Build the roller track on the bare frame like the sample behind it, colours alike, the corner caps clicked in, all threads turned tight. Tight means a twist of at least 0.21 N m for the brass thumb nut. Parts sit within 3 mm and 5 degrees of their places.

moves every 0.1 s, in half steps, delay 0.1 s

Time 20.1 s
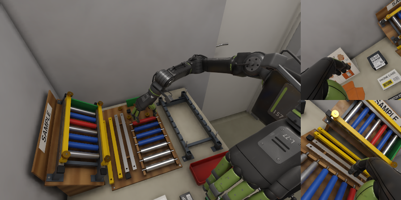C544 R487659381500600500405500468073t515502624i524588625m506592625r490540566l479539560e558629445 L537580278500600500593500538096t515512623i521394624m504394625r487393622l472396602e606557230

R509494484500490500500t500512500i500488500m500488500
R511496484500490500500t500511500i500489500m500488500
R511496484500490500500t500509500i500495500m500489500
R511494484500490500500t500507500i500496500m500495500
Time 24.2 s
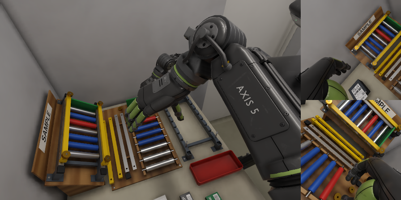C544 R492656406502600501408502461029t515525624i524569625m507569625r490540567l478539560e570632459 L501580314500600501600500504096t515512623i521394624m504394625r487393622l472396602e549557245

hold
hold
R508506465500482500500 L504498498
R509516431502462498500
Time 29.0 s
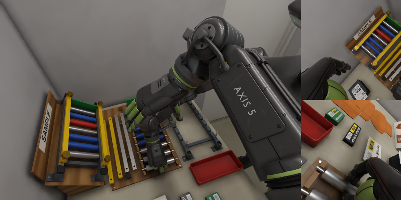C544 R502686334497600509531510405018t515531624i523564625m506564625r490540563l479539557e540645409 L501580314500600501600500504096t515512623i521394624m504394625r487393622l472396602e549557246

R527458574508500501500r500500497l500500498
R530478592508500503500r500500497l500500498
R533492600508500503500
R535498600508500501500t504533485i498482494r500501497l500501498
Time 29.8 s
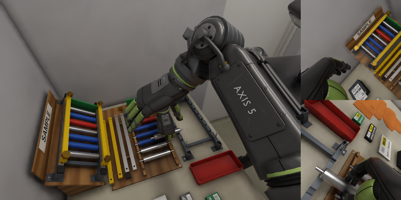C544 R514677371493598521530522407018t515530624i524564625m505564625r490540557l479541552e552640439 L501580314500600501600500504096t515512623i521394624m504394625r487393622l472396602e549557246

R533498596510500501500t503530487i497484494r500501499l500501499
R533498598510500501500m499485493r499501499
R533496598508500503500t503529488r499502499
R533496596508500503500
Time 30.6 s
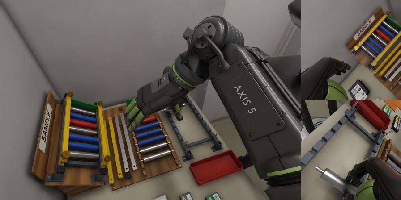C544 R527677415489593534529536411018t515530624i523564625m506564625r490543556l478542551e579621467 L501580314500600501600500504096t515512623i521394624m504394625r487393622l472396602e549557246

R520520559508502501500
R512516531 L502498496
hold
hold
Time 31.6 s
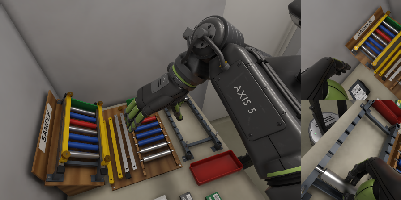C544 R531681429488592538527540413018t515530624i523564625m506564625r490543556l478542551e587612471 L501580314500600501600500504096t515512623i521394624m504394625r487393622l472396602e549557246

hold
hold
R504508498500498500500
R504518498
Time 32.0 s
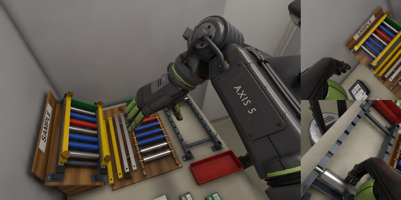C544 R531681428488592538528540413018t515530624i523564625m506564625r490543556l478542551e587612471 L501580314500600501600500504096t515512623i521394624m504394625r487393622l472396602e549557246

R504520498
R502516498
R502508498
hold
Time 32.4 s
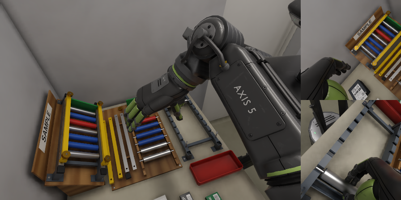C544 R532685428488592538528540413018t515530624i523564625m506564625r490543556l478542551e587614471 L501580314500600501600500504096t515512623i521394624m504394625r487393622l472396602e549557246

hold
Rt501516495i499492497m500492497
Rt501500500i500499500m500499500
Rt500498500i500502500m500502500
Rt500497500i500504500m500504500
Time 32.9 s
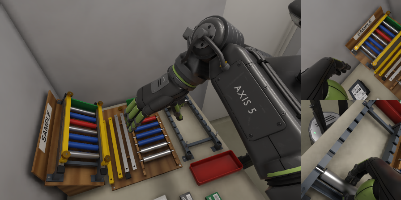C544 R532685428488592538528540413020t515529624i523564625m506564625r490543556l478542551e587614471 L501580314500600501600500504096t515512623i521394624m504394625r487393622l472396602e549557246

Rt500497500i500504500m500504500
hold
Ri500501500m500501500
Rt500498500
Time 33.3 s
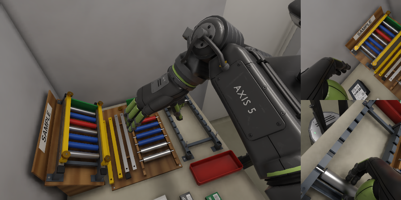C544 R532685428488592538528540413027t515526624i523568625m506568625r490543556l478542551e587614471 L501580314500600501600500504096t515512623i521394624m504394625r487393622l472396602e549557246

Rt500499500r500499502l500500503
Rr500498506l501498505
R500484494r500499504l500499503
R493462486498500498500r500497504l501498505
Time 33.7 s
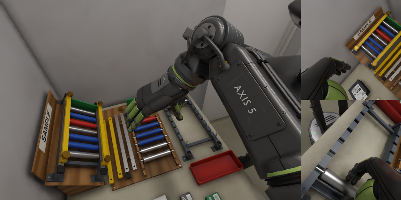C544 R532685428488592538528540413029t514524624i523568625m506568625r490542558l478541554e587614471 L501580314500600501600500504096t515512623i521394624m504394625r487393622l472396602e549557246

R480456465494500496500r500498504
R460470439488500497500t501501500
R449482423484500495500l500500502
R446486420482502495500r500501502e431552457
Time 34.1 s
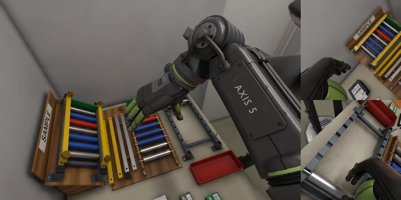C544 R527678420490594533529535411029t515524624i523568625m506568625r490539564l479539558e581619468 L501580314500600501600500504096t515512623i521394624m504394625r487393622l472396602e549557246

R446488418482500495500
R446488418482500495500
R448488419482500495500
R448486419482500495500
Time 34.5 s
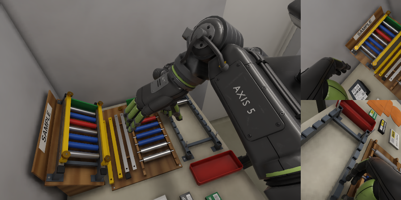C544 R514676402494598520530521407028t515525624i523568625m506568625r490540566l478539560e566630458 L500580314500600501600500504096t515512623i521394624m504394625r487393622l472396602e549557246

R448486417482500495500
R446488418482500495500
R446490420482500495500
R446492420482502497500
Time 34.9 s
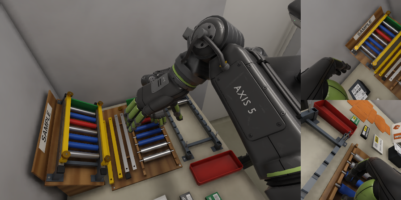C544 R502674384499600506531506405028t515525624i523568625m506568625r490540566l478539560e553636444 L501580314500600501600500504096t515512623i521394624m504394625r487393622l472396602e549557246

R455508431484502497500
R471534452486500497500
R484538473490500499500
R495520490
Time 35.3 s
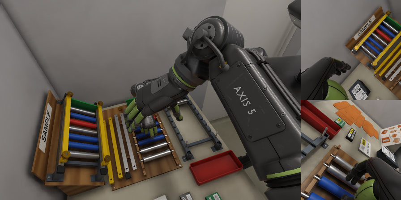C544 R493677369503600494530493405028t515525624i523568625m506568625r490540566l478539560e544639431 L501580314500600501600500504096t515512623i521394624m504394625r487393622l472396602e549557246

hold
hold
hold
hold
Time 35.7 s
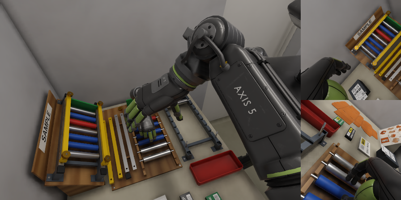C544 R492680367503600492530491405028t515525624i523568625m506568625r490540566l478539560e544640429 L501580314500600501600500504096t515512623i521394624m504394625r487393622l472396602e549557246

R502518498500498500500
R502536498
R502540498
R502532500
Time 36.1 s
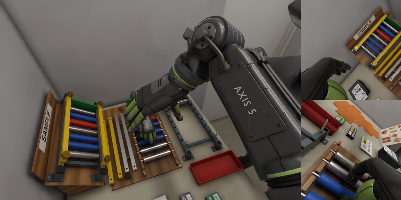C544 R492684367503600492531491405028t515525624i523568625m506568625r490540566l478539560e545641428 L501580314500600501600500504096t515512623i521394624m504394625r487393622l472396602e549557246

R502518500
R502504500
hold
Rm501501500
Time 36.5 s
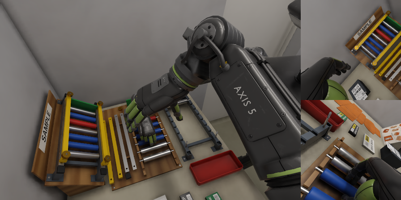C544 R492688367503600491531491405028t515525624i523568625m506568625r490540566l478539560e545643427 L501580314500600501600500504096t515512623i521394624m504394625r487393622l472396602e549557246

Rt500505500i500496500m501496500
hold
Ri500496500
Rt500499500i500496500m500501500
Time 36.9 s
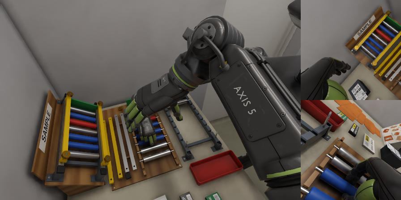C544 R492688367503600491531491405023t515528624i523566625m507565625r490540566l478539560e545643427 L501580314500600501600500504096t515512623i521394624m504394625r487393622l472396602e549557246

Rt501512496i499495498m499495498r500500499l501500499
Rt502526490i499489496m499488495r500500497l501500497
R502492500t504536484i498484494m499484493
R506466504t504533486m499484493r500500497
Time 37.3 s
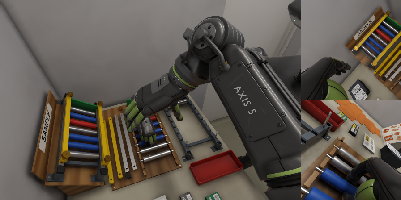C544 R492688367503600492531491405019t515530624i523564625m506564625r490540564l479539558e545643427 L501580314500600501600500504096t515512623i521394624m504394625r487393622l472396602e549557246

R513440513502500502500i497483494r500500497l501500498
R535442538506500502500l501501498e515478549
R556460562508500501500r500500497l501501498
R567480578508500501500r500501497l500500498
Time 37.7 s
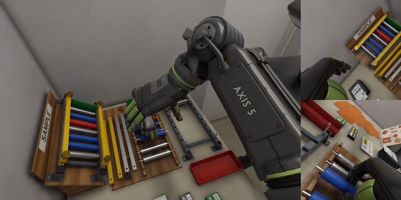C544 R495679371502600494531494405018t516531624i523564625m506564624r490540561l479540555e547640433 L501580314500600501600500504096t515512623i521394624m504394625r487393622l472396602e549557246

R570490581508500503500
R572496579510500503500t503532486r500501498l500500498
R572496579510500501500
R570496579510500501500
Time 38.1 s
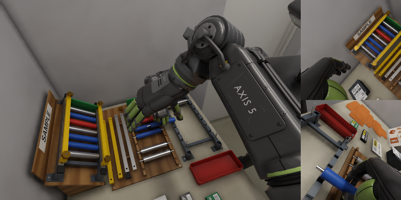C544 R510677389499600501531501405018t515531624i523564625m506564624r490541558l479540553e561636451 L501580314500600501600500504096t515512623i521394624m504394625r487393622l472396602e549557246

R569496577510500501500r500501499l500501499
R569496577510500501500
R569498577508500501500
R559510566508500501500r499501499l500501499
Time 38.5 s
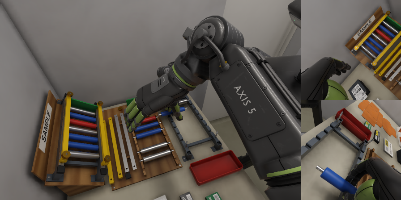C544 R525676407497600508530509405018t515531624i523564625m506564624r490542557l478541552e578626465 L501580314500600501600500504096t515512623i521394624m504394625r487393622l472396602e549557246

R545522549506500502500
R524516524504500500500
R508504505
hold
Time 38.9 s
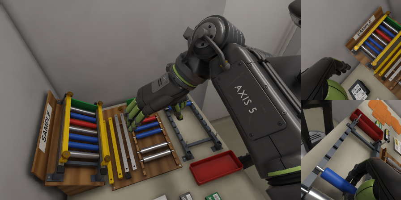C544 R534679418496599512530513406018t515531624i523564625m506564624r490542556l478542551e588615471 L501580314500600501600500504096t515512623i521394624m504394625r487393622l472396602e549557246

hold
R502498498500496500500
R502502498500492500500
R502508498
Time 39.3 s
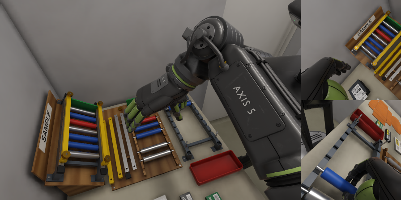C544 R534680418496599513531513406018t515531624i523564625m506564624r490542556l478542551e588615471 L500580314500600501600500504096t515512623i521394624m504394625r487393622l472396602e549557246

R502514500
R502518500
R502516498
R502508496t502532486r500501500
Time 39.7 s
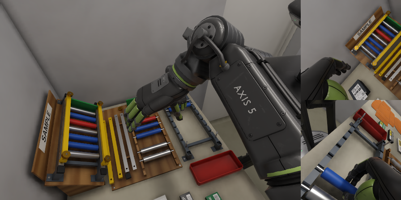C544 R534683419496599512534513407018t515531624i523564625m506564624r490542556l478542551e588617470 L501580314500600501600500504096t515512623i521394624m504394625r487393622l472396602e549557246

R502502498
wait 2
Rt501517495i499491498m500492497
Rt501500500i500499500m500499500
Rt500498500i500502500m500502500
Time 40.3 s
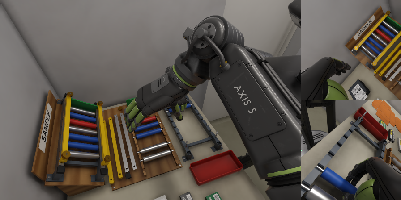C544 R534684418496599512534513407019t515531624i523565625m506564625r490543556l478542551e588618470 L501580314500600501600500504096t515512623i521394624m504394625r487393622l472396602e549557246

Rt500497500i500504500m500504500
hold
hold
R502496498t500497500i500499500r500499502l500499501
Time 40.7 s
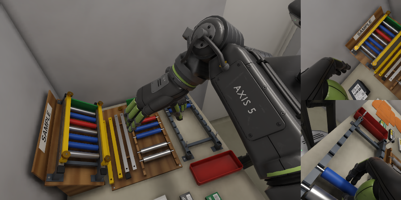C544 R534685419496599512534513407026t515527624i523568625m506568625r490543556l478542551e588618470 L501580314500600501600500504096t515512623i521394624m504394625r487393622l472396602e549557246

Ri501500500r500498506l500500503
R496484496r500499504l500499504
R483462493498500500500r500497504l501498506
R459458483496500500500r500498504
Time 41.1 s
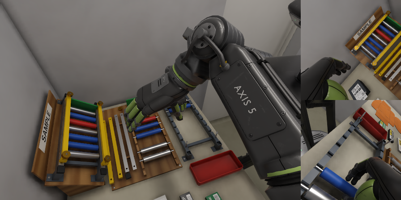C544 R533682418496599512534513407028t515525624i523568625m506568625r490541561l478541554e587618470 L501580314500600501600500504096t515512623i521394624m504394625r487393622l472396602e549557246

R428474473492502499500l500500502
R407488466490502497500l500500502e418560451
R401492467490502495500m500501500r500501502
R401492467490502497500
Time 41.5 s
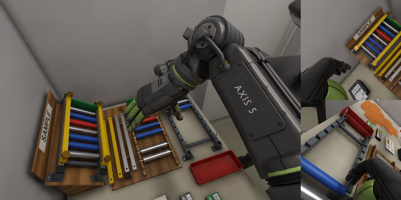C544 R520678413498600507533507406028t515525624i524568625m506568625r490539564l478540558e576627463 L501580314500600500600500504096t515512623i521394624m504394625r487393622l472396602e549557246

R403494465490502499500
R405492464490504499500
R403492467490504497500
R414500470490502499500
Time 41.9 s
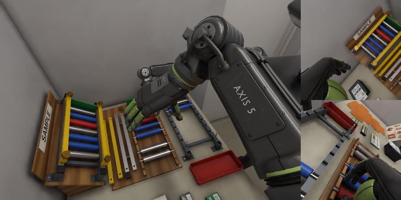C544 R495677405502600497531497405029t515525624i524568625m506569625r490540566l478539559e557633449 L501580314500600501600500504096t515512623i521394624m504394625r487393622l472396602e549557246

R430516475492502501500
R455520485496502500500
R481510493
R498500500500500502500
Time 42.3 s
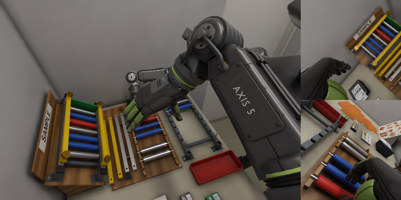C544 R481680400503600492530491405029t515525624i524568625m506569625r490540566l478539559e543632435 L500580314500600501600500504096t515512623i521394624m504394625r487393622l472396602e549557246

hold
hold
hold
R504518498500498500500
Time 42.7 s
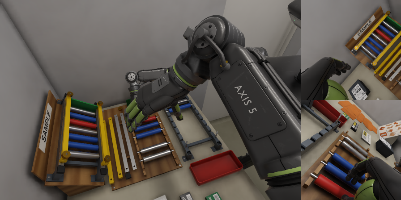C544 R481680400503600492530491405029t515525624i524568625m506569625r490540566l478539559e542632434 L501580314500600501600500504096t515512623i521394624m504394625r487393622l472396602e549557246

R506536496
R504540498500498500500
R502532500
R504518498
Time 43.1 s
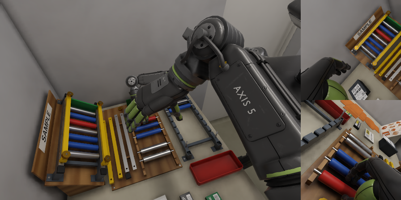C544 R481687400503600492531491405029t515525624i524568625m506569625r490540566l478539559e542633432 L501580314500600501600500504096t515512623i521394624m504394625r487393622l472396602e549557246

R504504498
Rm501501501
hold
hold
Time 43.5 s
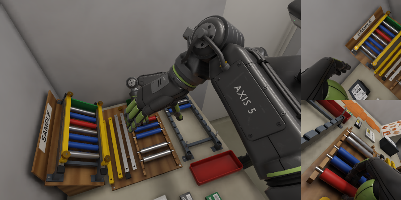C544 R481688400503600491531491405028t515525624i524568625m506568625r490540566l478539559e542634431 L501580314500600501600500504096t515512623i521394624m504394625r487393622l472396602e549557246

Rm500502501
hold
Rt500502500i500497500m500498501
Rt500504500i500495500m500496500
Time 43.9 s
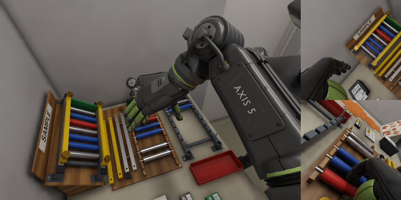C544 R481688400503600491531491405028t515525624i524568625m506568625r490540566l478539559e542634431 L501580314500600501600500504096t515512623i521394624m504394625r487393622l472396602e549557246

Ri500495500m500495500
Rt500503501i500495500m500495500
Rt500508498i499496499m500496498l501500500
Rt502523492i498490496m499490495r500500497l501500498
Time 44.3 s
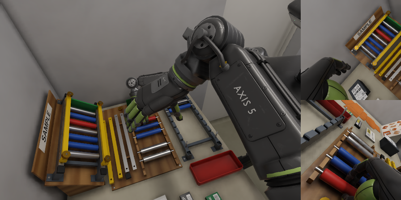C544 R481689400503600492531491405022t515527625i524563626m506563626r490540566l478539559e542634431 L501580314500600501600500504096t515512623i521394624m504394625r487393622l472396602e549557246

R502496500t504535485i498485494m499485492
R508470499502500500500i498484493m499484492r500500497l501500497
R516440501t504534485i498482493m499482492r500500497
R544440505506500502500l501500498e538492556
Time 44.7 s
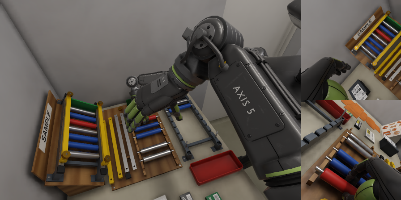C544 R482685400503600493531492405018t515530624i524563625m506563625r490540563l479540557e542634432 L500580314500600501600500504096t515512623i521394624m504394625r487393622l472396602e549557246

R579456511508500503500r500500497l500500498
R603474513510500503500i497483494l500500498
R611486512510502503500t504532486m500483492r500501497l500500498
R611494512510502503500
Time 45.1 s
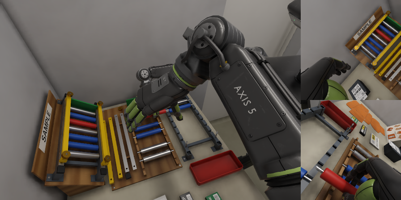C544 R499677403500600500531500405018t515530624i523563625m506563625r490540560l479540554e555634448 L501580314500600501600500504096t515512623i521394624m504394625r487393622l472396602e549557245

R611496512510500503500t503530487i498483494m499484492r500501498l500501498
R611496512510500501500t503530488m499484493r500501498
R611496512510500501500t503529488i498484494m499485493
R599506511510500503500r499501499l500501499
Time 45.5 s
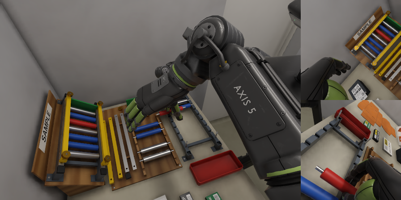C544 R524676406497600508531508405018t515530624i523563625m507563625r490541557l479541552e575629462 L501580314500600501600500504096t515512623i521394624m504394625r487393622l472396602e549557246

R579518509508500501500t503528489i498485495r499501499
R548518505504500500500l500501499
R518506501
R504498500500500500500t502527490m499486494r500501500
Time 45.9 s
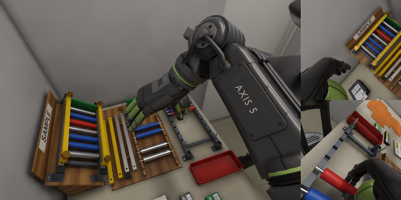C544 R538679408496599513530514406018t516530624i524563625m507563625r490542556l478542551e587619469 L501580314500600501600500504096t515512623i521394624m504394625r487393622l472396602e549557246

R500498498
Rt502526490i498486495
R502506498
R502516500
